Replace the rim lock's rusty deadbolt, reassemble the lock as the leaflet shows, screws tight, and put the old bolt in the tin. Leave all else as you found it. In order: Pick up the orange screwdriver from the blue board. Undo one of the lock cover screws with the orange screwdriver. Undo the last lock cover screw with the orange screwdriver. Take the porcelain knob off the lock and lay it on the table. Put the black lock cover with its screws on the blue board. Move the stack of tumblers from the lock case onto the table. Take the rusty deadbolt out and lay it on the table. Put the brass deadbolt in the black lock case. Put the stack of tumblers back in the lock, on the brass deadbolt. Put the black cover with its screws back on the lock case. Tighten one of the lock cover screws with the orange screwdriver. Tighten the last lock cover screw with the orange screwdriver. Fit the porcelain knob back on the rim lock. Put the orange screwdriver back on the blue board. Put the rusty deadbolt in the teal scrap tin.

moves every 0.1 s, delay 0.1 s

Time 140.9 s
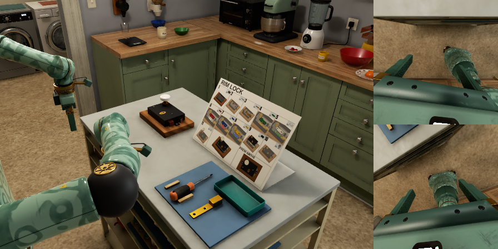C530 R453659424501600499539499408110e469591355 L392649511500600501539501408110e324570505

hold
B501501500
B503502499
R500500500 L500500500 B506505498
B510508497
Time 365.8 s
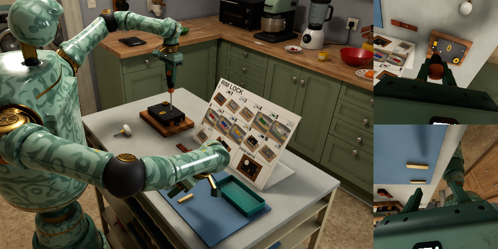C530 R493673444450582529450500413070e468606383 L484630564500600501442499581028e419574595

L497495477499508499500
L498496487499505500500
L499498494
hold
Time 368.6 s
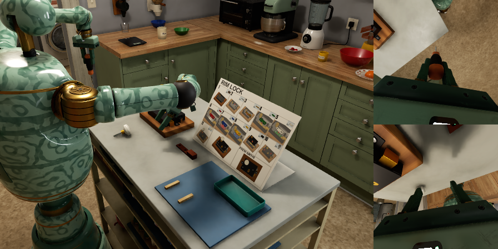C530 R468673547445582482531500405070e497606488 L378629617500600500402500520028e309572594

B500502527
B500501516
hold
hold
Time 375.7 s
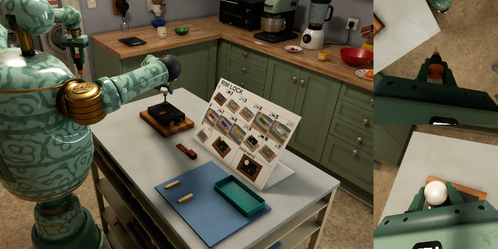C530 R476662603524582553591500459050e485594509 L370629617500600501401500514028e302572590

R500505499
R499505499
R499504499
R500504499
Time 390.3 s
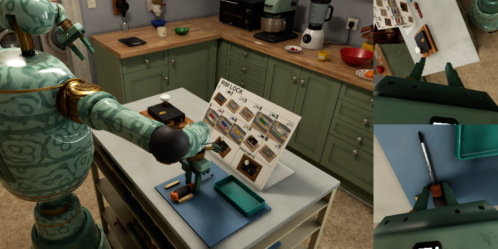C530 R506688466495600495566500425035e490602406 L393610588557582491419557512050e290575586

R501478507500505500500
R500477515500513499500
R499479528499523499500
R499483540499532499500
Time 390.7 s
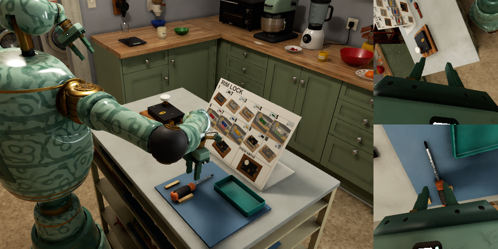C530 R506679473496600496549498413035e492602409 L392610588557582491419557512050e290575586

R499489546500537498500
R499494548500539497500
R498499548500539498500
R497502548500540498500e518499545
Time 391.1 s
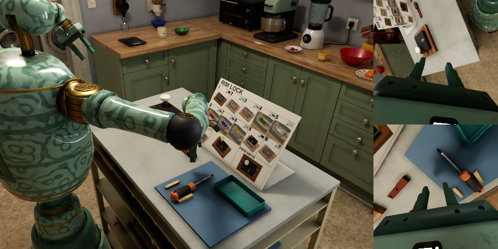C530 R506676494497600497493497400035e502603426 L393610588557582492419557512050e290575586

R498506547501540498500e514501545
R499510546501539498500
R498517538501538499500
R498520529501536499500
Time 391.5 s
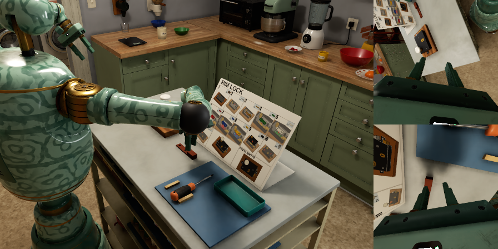C530 R505681513499600498438498421035e506605445 L393610588557582491419557512050e290575586

R499518517501527499500
R500513506502517499500
R500507501501508499500
hold
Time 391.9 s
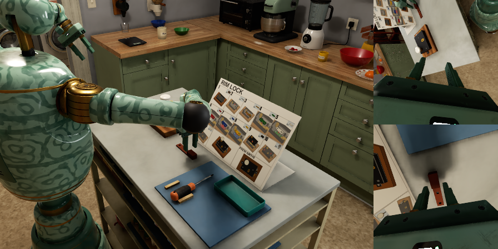C530 R505686518500600499418499442035e506608450 L393610588557582491419557512050e290575586

hold
hold
R501501499
R502504499
R501509500
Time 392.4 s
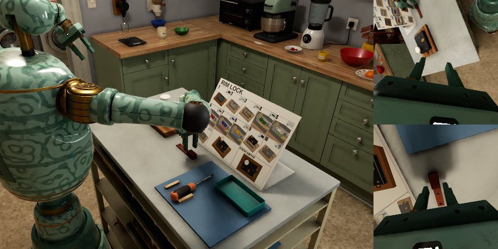C530 R505687518500600499418500442035e506609450 L393610588557582491419557512050e290575586

R500513500
R500512500
R499510500
R499505500501501500500
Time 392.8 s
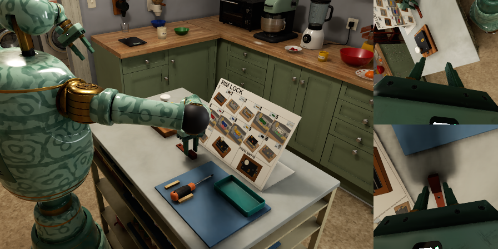C530 R505692518500600499418499442035e506611451 L393610588557582491419557512050e290575586

hold
R500499500500500500500
hold
R500500500500500500465
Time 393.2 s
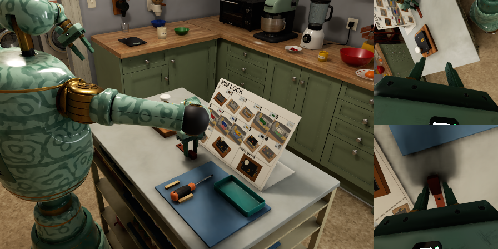C530 R505693518500600500418500443035e506611451 L393610588557582491419557512050e290575586

hold
hold
hold
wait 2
R499493499
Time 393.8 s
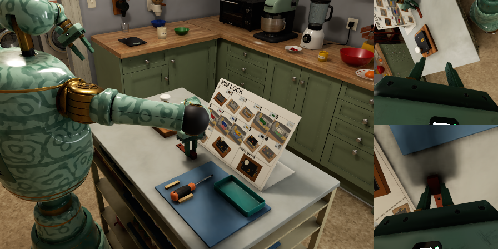C530 R505693518500600500418500443024e506611451 L393610588557582491419557512050e290575586

R500487498
R505480492
R511475484
R518476472
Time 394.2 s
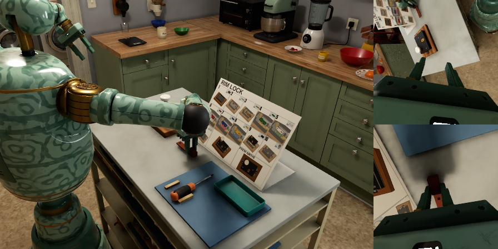C530 R507687516500600500418500443024e506608446 L393610588557582491419557512050e290575586

R525479462500499500500
R529483458
R529486456
R530489456
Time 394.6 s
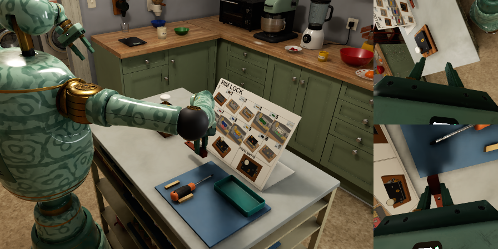C530 R518679499499600500419500442024e503604429 L393610588557582491419557512050e290575586

R530490455
R530492455
R530495455500500499500
R530497455
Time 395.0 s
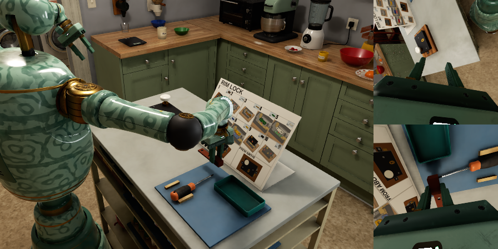C530 R531675480499600500419500442024e497602417 L393610588557582491419557512050e290575586

R530498455
R530500455500499500500
R529504456
R526508462500500499500
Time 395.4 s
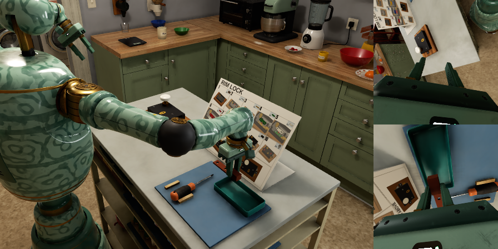C530 R545675460499600500419500441024e494601412 L393610588557582491419557512050e290575586

R521512469
R513512480
R506510491
R501505497
